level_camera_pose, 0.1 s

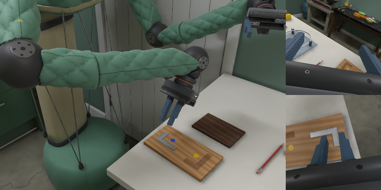R 74 573 715, -41 80 -43, -72 0 69, 22. L 367 313 780, -17 15 -97, -99 -4 16, 110. Camera 646, 0 56 83, 100 0 0
R519643429459580457428500569022 L592578445483515403401496516110

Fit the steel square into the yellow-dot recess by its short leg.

R519646429 L592578445483515403401497516110
